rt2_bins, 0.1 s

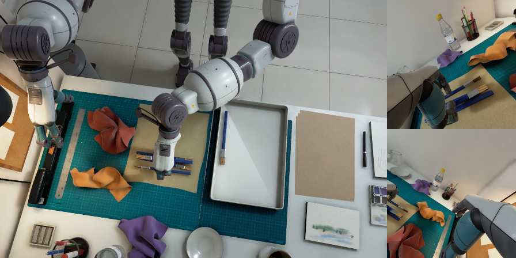R 707 -339 226, 0 0 -100, 100 0 0, 119, tips 21 -14 152, 30 130 154, 6 130 155. L 756 -39 26, 0 1 -100, -100 -7 0, 8, tips 24 -38 133, 26 -78 135, 9 -55 93. Base. Camera 924 78 1038, -29 -3 -96, -14 99 1

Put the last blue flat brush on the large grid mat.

0 128 128 128 128 128 128 0 128 128 128 128 128 128 128 128 128 128 128 132 128 128 128 232 128 129 128 128 127 128 128 128 128 128 128 128
